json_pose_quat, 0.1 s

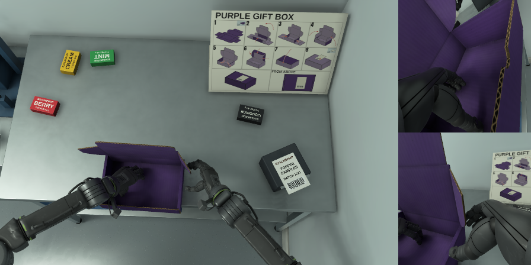R 618 -143 968, 10 71 -70, 99 -4 10, 51, tips 12 8 105, 17 72 105, 3 71 106, -10 71 102, -23 75 92. L 607 41 864, 1 0 -100, -74 68 -1, 70, tips 12 2 105, 17 -81 105, 3 -80 105, -11 -81 102, -23 -80 90. Base. Camera 325 -182 2160, 34 1 -94, 5 -100 1
{"right": {"position": [0.618, -0.143, 0.968], "rotation": [0.231, -0.652, -0.653, -0.310], "gripper": 0.051, "thumb": [0.012, 0.008, 0.105], "index": [0.017, 0.072, 0.105], "middle": [0.003, 0.071, 0.106], "ring": [-0.010, 0.071, 0.102], "little": [-0.023, 0.075, 0.092]}, "left": {"position": [0.607, 0.041, 0.864], "rotation": [0.005, -0.402, 0.916, -0.004], "gripper": 0.070, "thumb": [0.012, 0.002, 0.105], "index": [0.017, -0.081, 0.105], "middle": [0.003, -0.080, 0.105], "ring": [-0.011, -0.081, 0.102], "little": [-0.023, -0.080, 0.090]}, "base": [0.000, 0.000, 0.000]}

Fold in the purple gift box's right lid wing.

{"right": {"position": [0.616, -0.124, 0.970], "rotation": [0.233, -0.650, -0.655, -0.308], "gripper": 0.048, "index": [0.017, 0.067, 0.105]}, "left": {"position": [0.606, 0.042, 0.854], "rotation": [0.000, -0.402, 0.916, 0.001], "gripper": 0.069, "thumb": [0.015, 0.001, 0.105], "middle": [0.004, -0.083, 0.106], "little": [-0.023, -0.081, 0.090]}}
